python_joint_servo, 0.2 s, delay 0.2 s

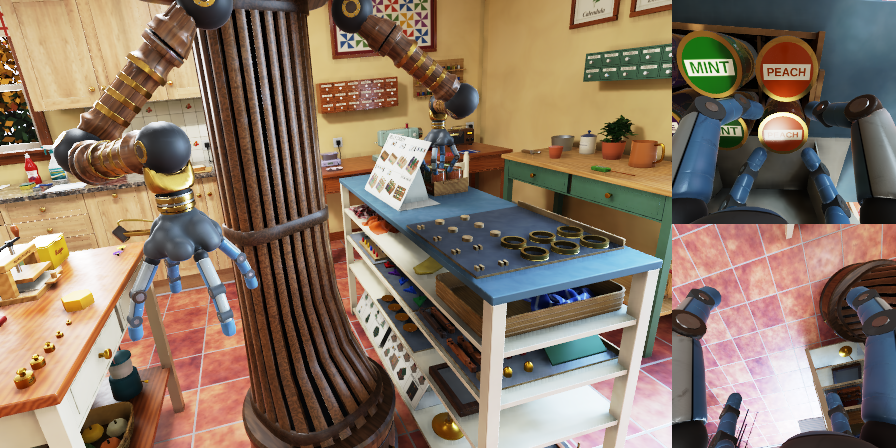R joints -62 -48 69 122 45 -98 -81, 376 -507 155, 0 0 -100, 0 100 0, 195, tips 0 -110 179, 109 0 179, 0 109 179, -109 0 179. L joints 42 49 94 95 -49 -90 61, 21 797 115, 0 0 -100, 94 33 0, 78, tips 0 49 179, 49 0 178, 0 -48 179, -49 0 179. Torso joints 642. Base. Camera 1030 -733 505, -71 62 -33, 68 73 -9
right.servo_j([-1.084, -0.845, 1.207, 2.138, 0.784, -1.704, -1.407])
right.gripper.move(0.195)
right.move_thumb(0.000, -0.110, 0.179)
right.move_index(0.109, 0.000, 0.179)
right.move_middle(0.000, 0.109, 0.179)
right.move_ring(-0.109, 0.000, 0.179)
left.servo_j([0.726, 0.863, 1.648, 1.652, -0.858, -1.564, 1.071])
left.gripper.move(0.078)
left.move_thumb(0.000, 0.049, 0.179)
left.move_index(0.049, 0.000, 0.178)
left.move_middle(0.000, -0.048, 0.179)
left.move_ring(-0.049, 0.000, 0.179)
torso.move(0.642)
base.move(0.000, 0.000, 0.000)

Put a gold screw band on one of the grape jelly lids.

left.servo_j([0.712, 0.874, 1.641, 1.682, -0.869, -1.587, 1.067])
left.gripper.move(0.079)
left.move_thumb(0.000, 0.048, 0.179)
left.move_middle(0.000, -0.049, 0.179)
